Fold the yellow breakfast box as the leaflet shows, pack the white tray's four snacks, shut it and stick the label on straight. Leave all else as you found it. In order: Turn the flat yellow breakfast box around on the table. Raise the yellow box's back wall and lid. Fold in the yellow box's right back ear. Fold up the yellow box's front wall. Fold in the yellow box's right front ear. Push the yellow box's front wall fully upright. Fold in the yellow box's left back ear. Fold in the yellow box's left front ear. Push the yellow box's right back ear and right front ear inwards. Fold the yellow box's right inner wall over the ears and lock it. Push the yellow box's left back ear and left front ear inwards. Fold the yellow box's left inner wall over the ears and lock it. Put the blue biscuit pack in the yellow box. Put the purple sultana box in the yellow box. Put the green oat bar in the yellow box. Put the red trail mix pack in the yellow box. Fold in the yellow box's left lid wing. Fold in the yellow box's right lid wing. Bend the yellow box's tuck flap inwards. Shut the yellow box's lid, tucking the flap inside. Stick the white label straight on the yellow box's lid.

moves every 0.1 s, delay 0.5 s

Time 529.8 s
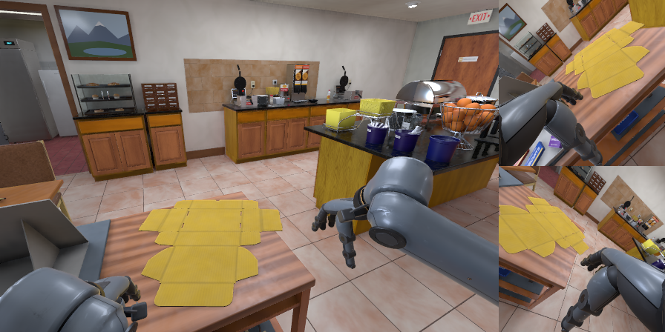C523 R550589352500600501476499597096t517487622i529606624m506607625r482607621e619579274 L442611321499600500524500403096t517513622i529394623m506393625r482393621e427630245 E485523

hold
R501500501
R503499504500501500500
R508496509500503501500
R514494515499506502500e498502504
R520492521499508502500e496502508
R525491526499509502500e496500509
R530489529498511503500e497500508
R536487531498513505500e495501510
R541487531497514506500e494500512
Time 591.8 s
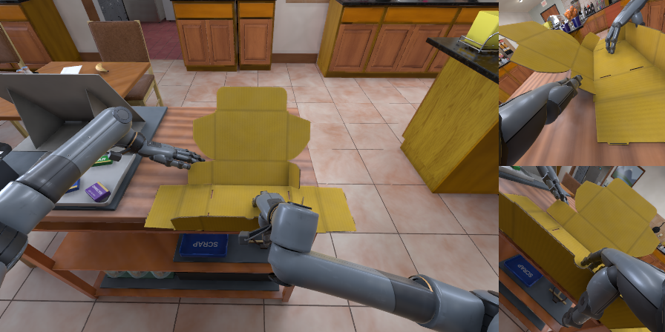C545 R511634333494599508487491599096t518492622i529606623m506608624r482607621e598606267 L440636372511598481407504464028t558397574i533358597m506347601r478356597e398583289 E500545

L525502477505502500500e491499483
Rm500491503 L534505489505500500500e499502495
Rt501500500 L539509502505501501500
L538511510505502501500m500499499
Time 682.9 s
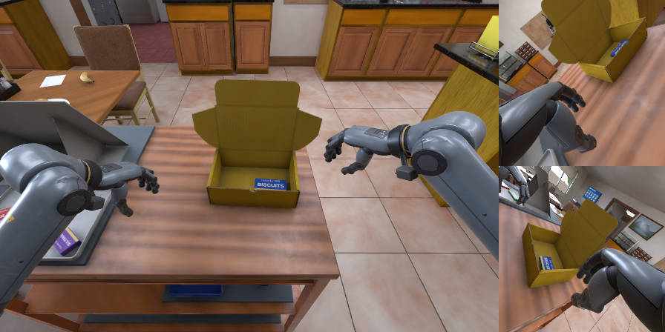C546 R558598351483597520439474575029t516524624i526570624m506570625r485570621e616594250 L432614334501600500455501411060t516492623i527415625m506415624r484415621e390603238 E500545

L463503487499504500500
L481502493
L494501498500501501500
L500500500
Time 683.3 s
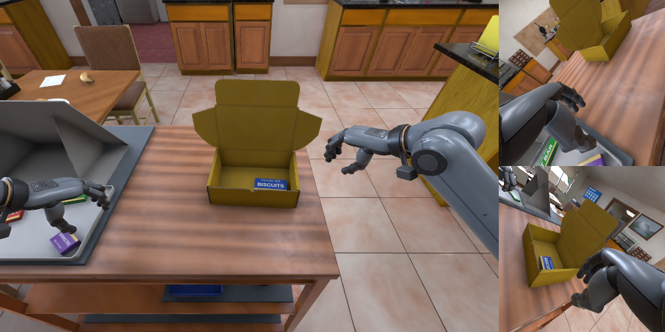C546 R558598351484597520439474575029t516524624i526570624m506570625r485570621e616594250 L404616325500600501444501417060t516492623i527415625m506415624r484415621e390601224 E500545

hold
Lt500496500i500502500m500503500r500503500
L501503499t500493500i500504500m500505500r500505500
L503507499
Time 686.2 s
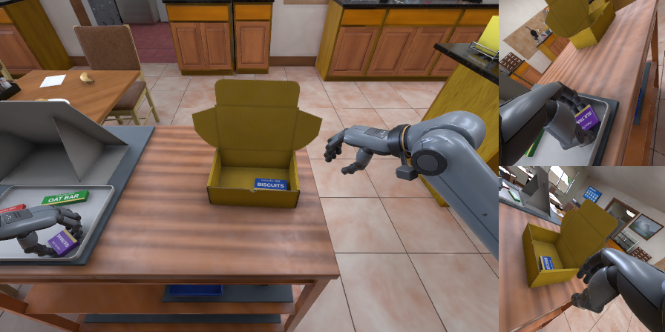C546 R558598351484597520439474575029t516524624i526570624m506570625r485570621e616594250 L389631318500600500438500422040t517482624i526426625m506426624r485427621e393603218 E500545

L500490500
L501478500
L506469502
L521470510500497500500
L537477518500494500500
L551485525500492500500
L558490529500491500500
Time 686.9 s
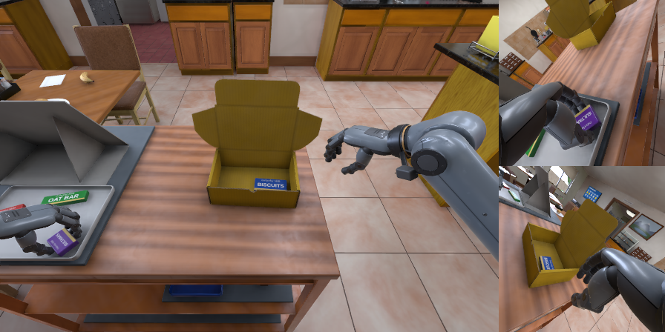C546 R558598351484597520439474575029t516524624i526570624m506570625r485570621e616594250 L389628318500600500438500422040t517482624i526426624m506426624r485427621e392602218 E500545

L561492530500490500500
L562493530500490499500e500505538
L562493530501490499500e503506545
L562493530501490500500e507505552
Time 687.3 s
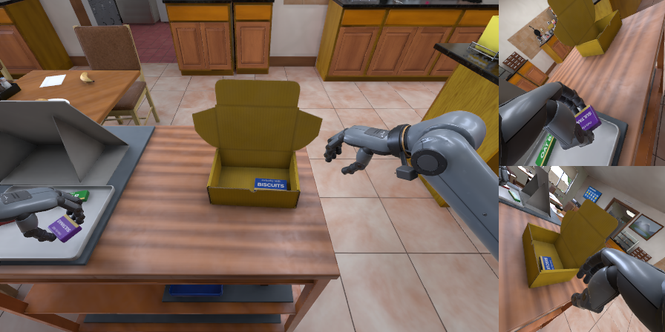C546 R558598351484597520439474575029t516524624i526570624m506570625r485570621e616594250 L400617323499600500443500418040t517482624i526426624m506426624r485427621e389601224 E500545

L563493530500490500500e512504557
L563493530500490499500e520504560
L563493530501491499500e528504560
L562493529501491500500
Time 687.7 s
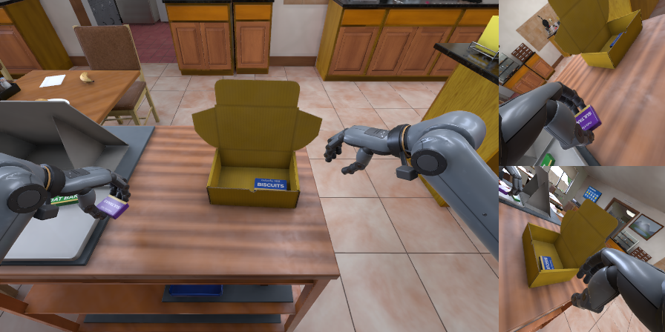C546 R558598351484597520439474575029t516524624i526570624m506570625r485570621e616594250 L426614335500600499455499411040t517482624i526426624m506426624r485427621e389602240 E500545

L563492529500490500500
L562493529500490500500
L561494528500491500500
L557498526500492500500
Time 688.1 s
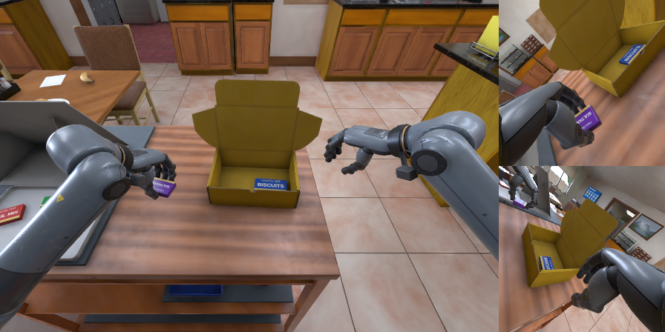C546 R558598351484597520439474575029t516524624i526570624m506570625r485570621e616594250 L453611347500600499470499405040t517482624i526426624m506426624r485427621e397604265 E500545

L541512519501494499500
L524528511501496499500
L509541505
L501546502
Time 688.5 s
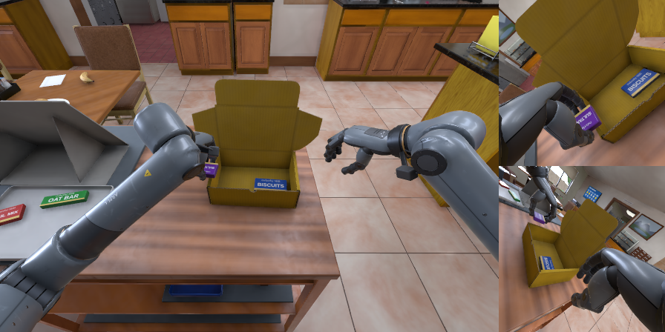C546 R558598351484597520439474575029t516524624i526570624m506570625r485570621e616594250 L479608360499600500484499401040t517482624i526426624m506426624r485427621e417601288 E500545

L499542500
L499533500
L500522500
L500512500
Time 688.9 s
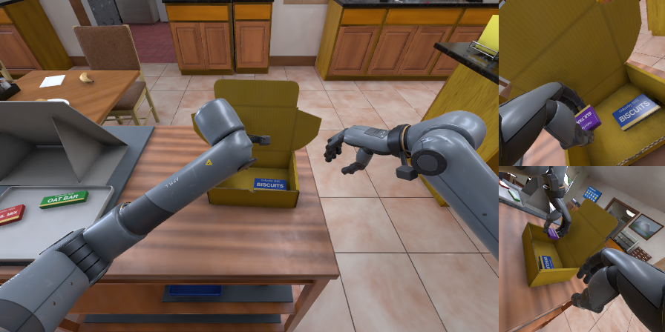C546 R557598351484597520439474575029t516524624i526570624m506570625r485570621e615594250 L494613367499600500492500400040t517482624i526426624m506426624r485427621e426601293 E500545

L499504500
L499501500
hold
hold
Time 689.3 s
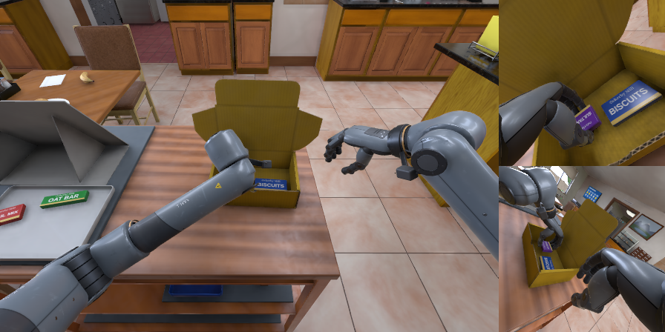C546 R558598351484597520439474575029t516524624i526570624m506570625r485570621e616594250 L495632367500600500492500400040t517482624i526426624m506426624r485427621e426607287 E500545

Lt500496500i500502500r500501500
L500499500t500499500i500501500m500501500r500501500
L500498500t500501500i500499500m500499500r500499500
Lt500501500i500498500m500498500r500498500
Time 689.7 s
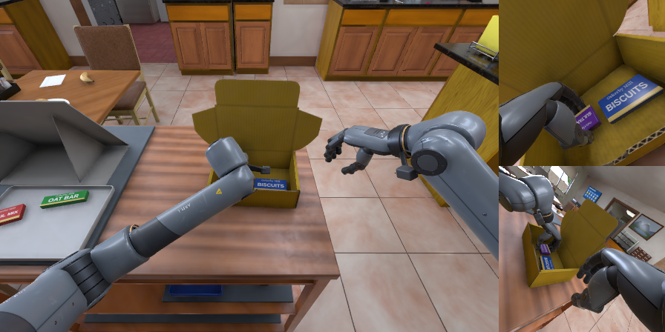C546 R558598351484597520439474575029t516524624i526570624m506570625r485570621e616594250 L495634367500600500492500400040t517482624i526426624m506426624r485427621e426607287 E500545

L500496499t500502500i500497500m500497500r500497500
L500492499t500503500i500497500m500497500r500496500
L500484500t500506500i501493500m500492500r499491500
L500476500e500492509
L500462499e500488513
L497452499e501485515
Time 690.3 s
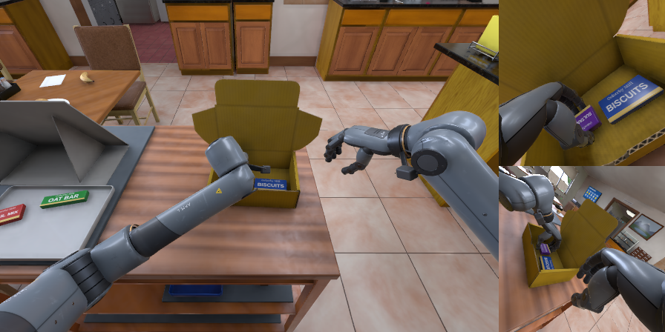C546 R558598351484597520439474575029t516524624i526570624m506570625r485570621e616594250 L495633367500600500492500400043t516484624i526424625m506425625r485425621e426607287 E500545

L485457497500499500500
L470470495500498500500
L452487493500497500500
L440499492499497500500
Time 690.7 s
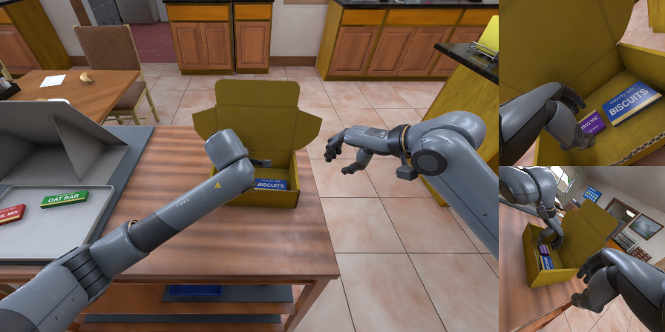C546 R558598351484597520439474575029t516524624i526570624m506570625r485570621e616594250 L495627367500600500492500400054t516489624i527419625m506418625r484418621e426605289 E500545

L434505491499496500500
L434506491500496500500
L435506491500496500500
L435505491500496501500e467497464
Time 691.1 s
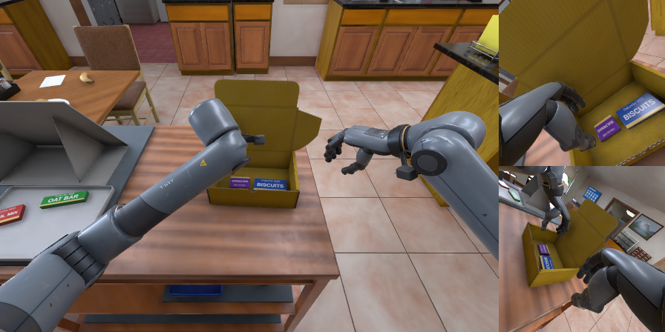C546 R558598351483597520439474575029t516524624i526570624m506570625r485570621e615594250 L486609366500600501494501400057t516490624i527417625m506416625r484416621e419601290 E500545

L435505491500496501500
L434505490500496500500
L434506490500496500500
L435506490500496500500
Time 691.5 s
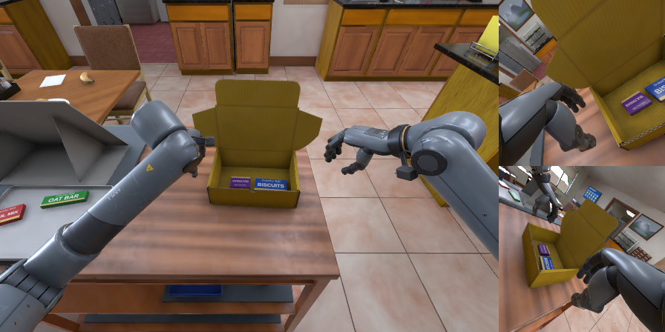C546 R558598351484597520439474575029t516524624i526570624m506570625r485570621e616594250 L458611362500600500499500400057t516490624i527417625m506416625r484416621e404603275 E500545

L435506490500496500500
L435505490499495501500
L435505491499495501500
L435506491500496500500
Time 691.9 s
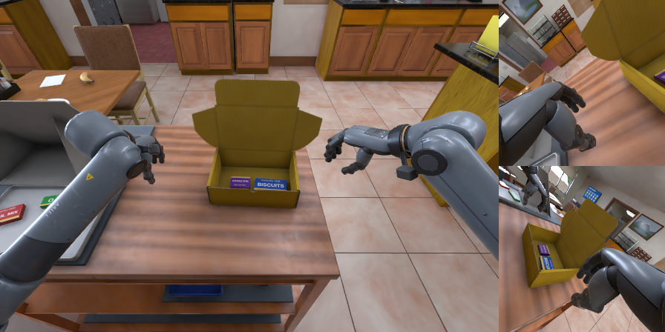C546 R558598351484597520439474575029t516524624i526570624m506570625r485570621e616594250 L430613358500600501505501400057t516490624i527417625m506416625r484416621e392601259 E500545

L434506490500496500500
L437505490500496500500
L450504492500497501500
L465503495500498501500
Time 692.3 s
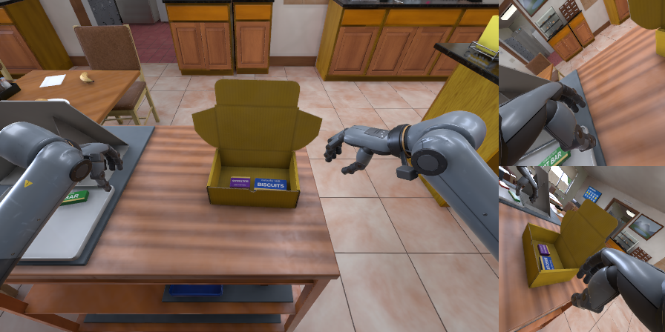C546 R558598351484597520439474575029t516524624i526570624m506570625r485570621e616594250 L406615355500600500510500401057t516490624i527417625m506416625r484416621e388600250 E500545

L482502497
L495501499
hold
hold
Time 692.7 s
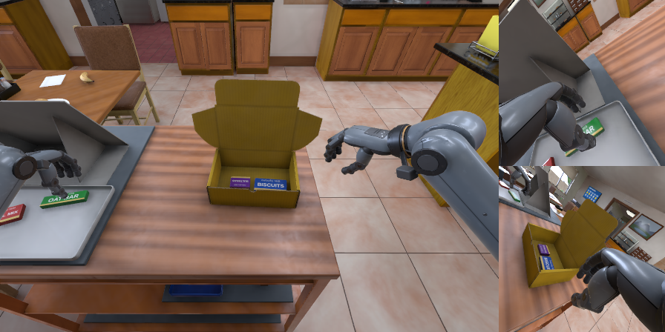C546 R558598351484597520439474575029t516524624i526570624m506570625r485570621e616594250 L375617351501600500517500401057t516490624i527417625m506416625r484416621e385597243 E500545

hold
hold
hold
hold
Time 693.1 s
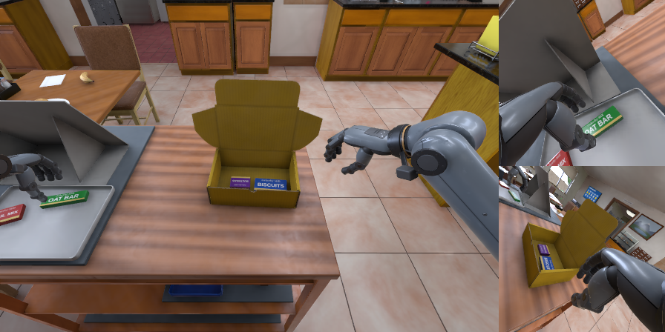C546 R558598351484597520439474575029t516524624i526570624m506570625r485570621e616594250 L368618350500600500518500402057t516490624i527417625m506416625r484416621e384596242 E500545

L504506500500499500500t501499500m500501500r500505500
L507513500t501495500i500503500
L508520499500499500500t500498500i500502500m500502500r500502500
L508522499i500501500m500501500r500501500
L505521499501499500500t500495500i500503500m500503500
L502518499t500500499i500501500m500501500
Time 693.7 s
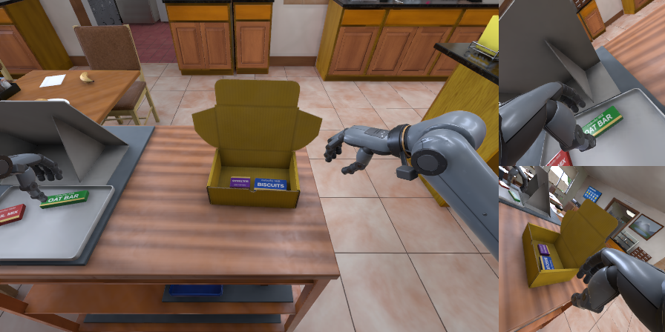C546 R558598351484597520439474575029t516524624i526570624m506570625r485570621e616594250 L368618350500600500518500402057t516490624i527417625m506416625r484416621e384596242 E500545

L500513500t500496500i500503500m500501500
L500507500t500501500i500501500m500502500
L500503500
Lt500501500
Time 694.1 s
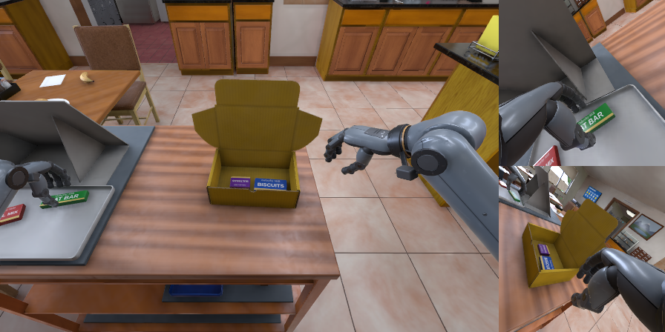C546 R558598351484597520439474575029t516524624i526570624m506570625r485570621e616594250 L371625350500600500519500402053t517488624i527419625m506418625r484420621e387599240 E500545

hold
hold
Lt500495500i499505500m500506500r501506500
Lt500489500i499511500m500511500r501511500
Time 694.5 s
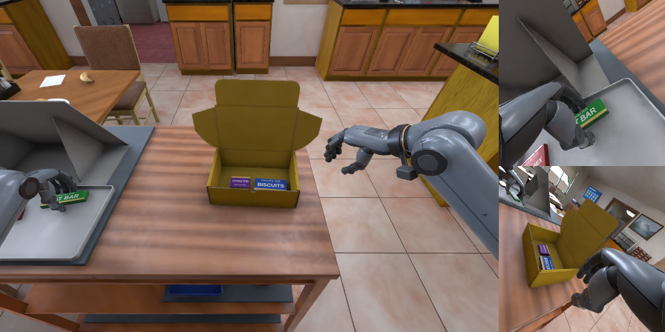C546 R558598351484597520439474575029t516524624i526570624m506570625r485570621e616594250 L372631350500600501520501402048t517485624i526421625m506420625r484420621e388601239 E500545

Lt500488500i499511500m500511500r501512500
Lt500496500i500501500m500501500r501506500
Lt501493498i500502499m500500499r500504500
Lt501492498r500502499
Lt501491498i500505499m500503499
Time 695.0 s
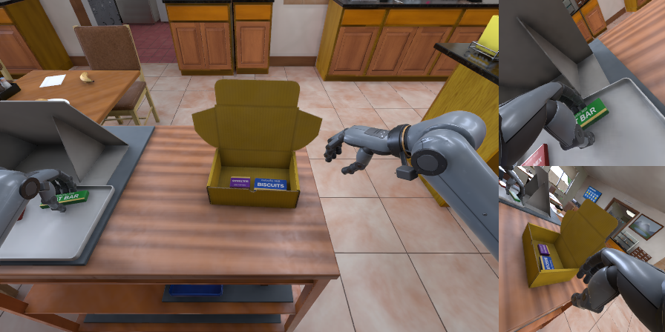C546 R558598351484597520439474575029t516524624i526570624m506570625r485570621e616594250 L372631350500600500520500402040t517482624i526426625m506426625r485425621e388601240 E500545

Lr500502499
Lt500493499
hold
Lm500501500r500501500
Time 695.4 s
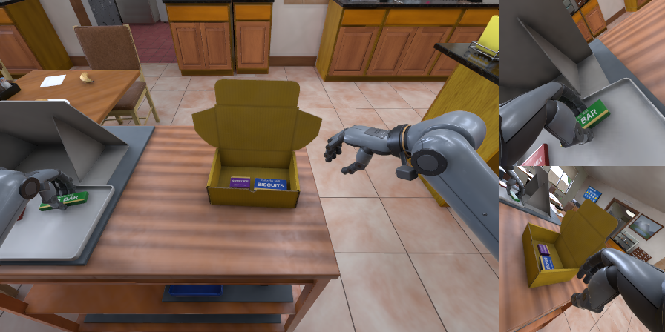C546 R558598351484597520439474575029t516524624i526570624m506570625r485570621e616594250 L372631350500600500520500402033t517478624i526429624m506429624r485431622e388601239 E500545

L500499500
L500494500
L501484500500500500500
L502473500
L513469502500501500500
L530473504500502500500
L547481506500503500500
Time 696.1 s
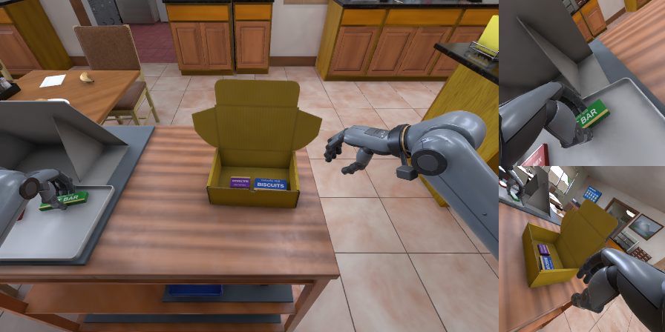C546 R558598351484597520439474575029t516524624i526570624m506570625r485570621e616594250 L372631350500600500520500402032t517478623i526429624m506430624r485431621e388601239 E500545

L558489507500503500500
L565493508500503500500
L567494509500504500500
L567494509500504500500
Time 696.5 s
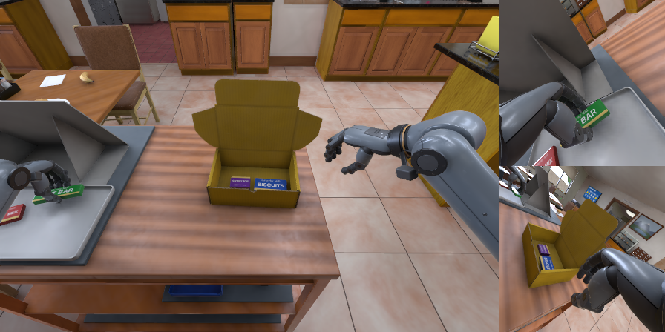C546 R558598351484597520439474575029t516524624i526570624m506570625r485570621e616594250 L376620351500600500519500402032t517478623i526429624m506430624r485431621e386599242 E500545

L567494508499504500500
L567494508499504500500
L567495508500504499500
L567495508500504499500
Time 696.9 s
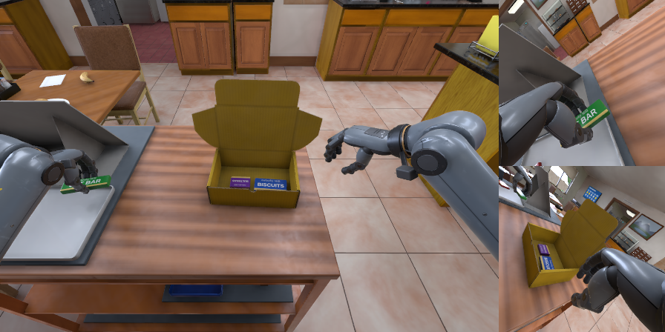C546 R558598351484597520439474575029t516524624i526570624m506570625r485570621e616594250 L401615353500600501515501401032t517478623i526429624m506430624r485431621e389601248 E500545

L567494508500504500500
L566494508500504500500
L566494508500504499500
L567494508500504499500
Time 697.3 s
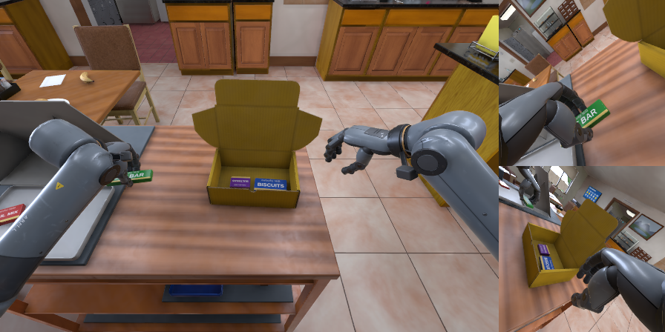C546 R558598351484597520439474575029t516524624i526570624m506570625r485570621e616594250 L430613356499600500509500400032t517478623i526429624m506430624r485431621e395603261 E500545

L567494507500504500500
L567495507500504500500
L566495507501504500500e540490530
L566494507501504500500e541488528
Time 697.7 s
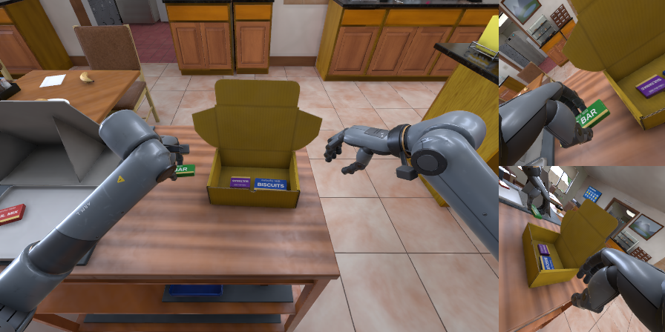C546 R558598351484597520439474575029t516524624i526570624m506570625r485570621e616594250 L455611359499600500504500400032t517478623i526429624m506430624r485431621e403604274 E500545

L565494507500504499500e544487525
L559501506500503499500e540489517
L544512505500502499500
L527526503500502499500
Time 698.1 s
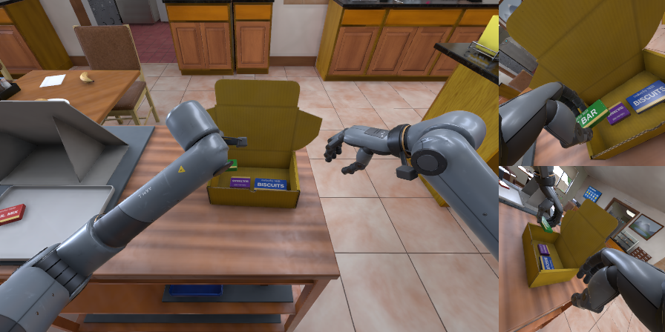C546 R558598351484597520439474575029t516524624i526570624m506570625r485570621e616594250 L487609362499600500498500400032t517478623i526429624m506430624r485431621e424601292 E500545

L510539502
L500543501
L498537500
L499525500
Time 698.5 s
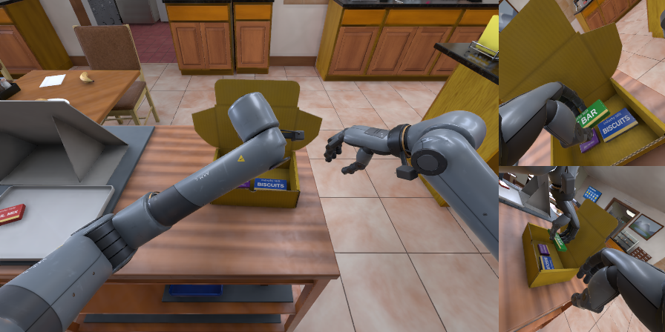C546 R558598351484597520439474575029t516524624i526570624m506570625r485570621e616594250 L511608364499600500494500400032t517477623i526429624m506430624r485431621e438597299 E500545

L500515500
L499508500
hold
hold
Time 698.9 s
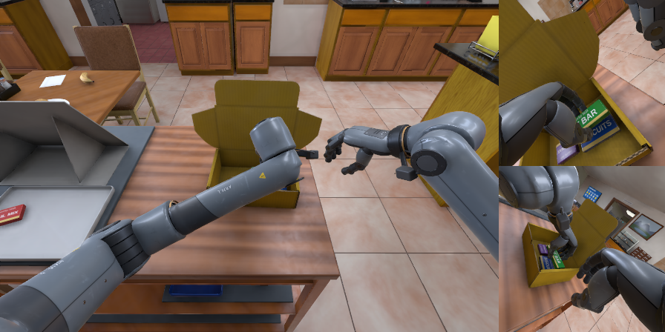C546 R558598351484597520439474575029t516524624i526570624m506570625r485570621e616594250 L518625365500600500492500400032t517477623i526429624m506430624r485431621e442601296 E500545

hold
hold
hold
Lt500493499m500502499r500502499
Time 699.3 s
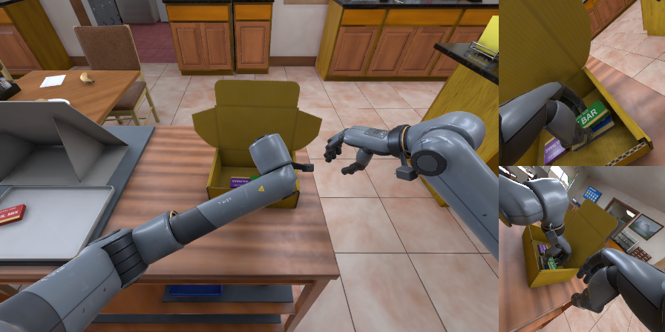C546 R558598351484597520439474575029t516524624i526570624m506570625r485570621e616594250 L518631365500600500492500400032t517477623i526429624m506430624r485431621e441603295 E500545

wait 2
L500499499t500496500i500502500m500501500r500501500
L500498499t500499500i500499500m500499500r500500501
L499498500t500501500r500499500
L499497500t500501500i500498500m500498500r500498500
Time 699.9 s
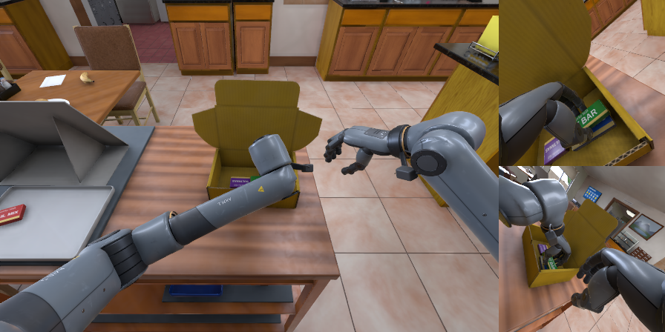C546 R558598351484597520439474575029t516524624i526570624m506570625r485570621e616594250 L518631365500600500492500400032t517478623i526429624m506430624r485431621e441603295 E500545

L500495500t500502500i500498500m500497500r500497500
L501490500t500503500i500497500m500496500r500496500
L501480499t500508500i501492500m500491500r499489500
L499470499t500513500i501487500m500487500r499485500e500490509
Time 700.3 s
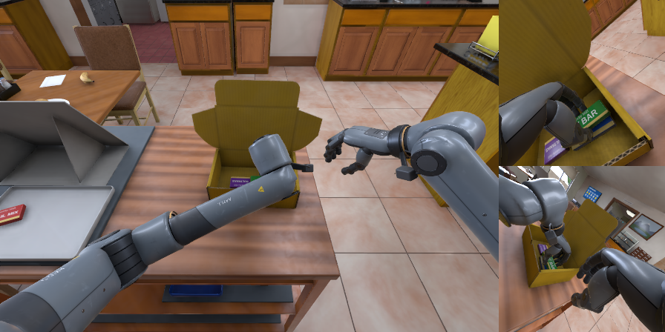C546 R558598351484597520439474575029t516524624i526570624m506570625r485570621e616594250 L518630365500600500492500400032t517478624i526429625m506430624r485431621e441603295 E500545

L495461499t500512500i501488500m500488500r499487500e498487511
L487456498500499501500i501492500r499492500
L468469494500497502500
L449486491500495502500
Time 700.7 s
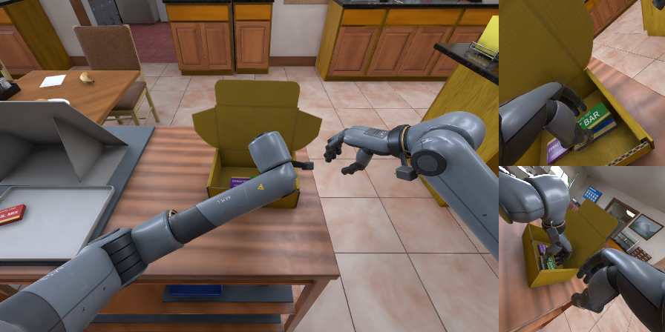C546 R558598351484597520439474575029t516524624i526570624m506570625r485570621e616594250 L518628365500600500492500400037t516480624i526427625m506427624r485428621e441602295 E500545

L436498490500494502500
L431503490500494503500e455509478
L429505489499494504500e454506474
L431505489499494503500e457505471
